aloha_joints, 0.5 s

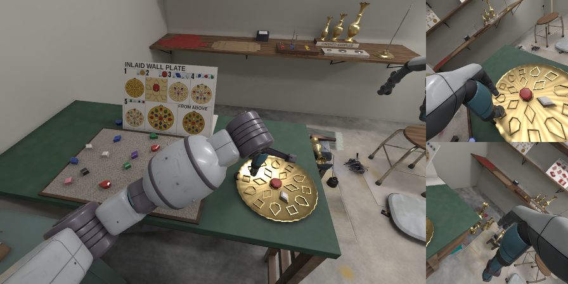R joints 55 91 -21 102 -95 63 -167, 643 -612 1140, 0 0 -100, 100 0 0, 119, tips 21 -13 152, 30 130 154, 6 130 155. L joints 73 10 -62 111 25 -92 45, 621 -198 936, 2 -1 -100, -88 47 -2, 17, tips 21 -32 153, 23 -84 155, 9 -54 93. Torso joints 467. Base. Camera 206 -9 1433, 74 -8 -67, -11 -99 0
[1.276, 0.183, -1.078, 1.938, 0.431, -1.610, 0.789, 0.14, 0.021, -0.032, 0.153, 0.023, -0.084, 0.155, 0.009, -0.054, 0.093, 0.968, 1.592, -0.365, 1.786, -1.656, 1.108, -2.909, 1.00, 0.021, -0.013, 0.152, 0.030, 0.130, 0.154, 0.006, 0.130, 0.155, 0.467, 0.000, 0.000, 0.000]

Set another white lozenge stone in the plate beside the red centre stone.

[1.285, 0.247, -0.985, 1.847, 0.333, -1.671, 0.941, 0.14, 0.021, -0.032, 0.153, 0.023, -0.084, 0.155, 0.009, -0.054, 0.093, 0.969, 1.591, -0.363, 1.786, -1.657, 1.110, -2.909, 1.00, 0.021, -0.013, 0.152, 0.030, 0.130, 0.154, 0.006, 0.130, 0.155, 0.467, 0.000, 0.000, 0.000]
